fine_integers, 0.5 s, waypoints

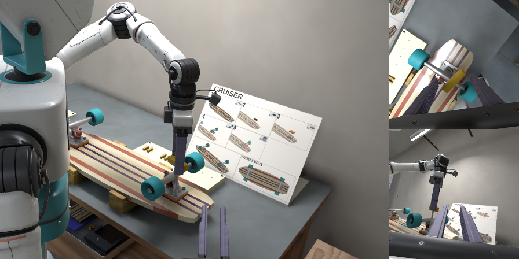R 449 -179 190, 28 88 37, 95 -30 0, 30. L 426 48 192, 0 0 -100, -19 -98 0, 81. Base. Camera 151 -827 748, 30 84 -44, 95 -30 8
44889,-17903,18996,-10981,-7995,-16225,2970,42576,4791,19160,31249,-3040,-1,8103,0,0,0

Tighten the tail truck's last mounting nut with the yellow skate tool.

44938,-17845,18942,-10962,-7981,-16234,2970,42564,4761,19128,28404,13360,29,8102,-5,0,-2
